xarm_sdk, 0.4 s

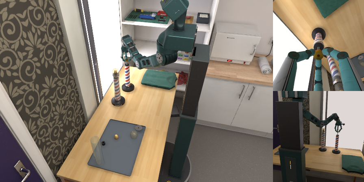R 500 -423 341, 0 0 -100, -44 90 0, 24, tips 0 -20 152, 18 10 152, -17 10 152. Base. Camera -56 1059 1271, 23 -73 -64, -96 -29 -1
arm.set_servo_cartesian([500.2, -422.8, 340.6, -179.8, 0.2, -154.2])
arm.set_gripper_position(138)
arm.move_thumb(0.0, -19.8, 152.0)
arm.move_index(18.2, 10.5, 152.2)
arm.move_middle(-17.4, 10.1, 152.1)
base.move(0.0, 0.0, 0.0)

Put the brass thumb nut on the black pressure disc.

arm.set_servo_cartesian([500.2, -422.9, 314.9, -179.8, 0.2, -154.3])
arm.set_gripper_position(52)
arm.move_thumb(0.0, -11.8, 148.9)
arm.move_index(11.6, 4.1, 149.0)
arm.move_middle(-11.4, 2.1, 148.1)
base.move(0.1, 0.0, 0.0)
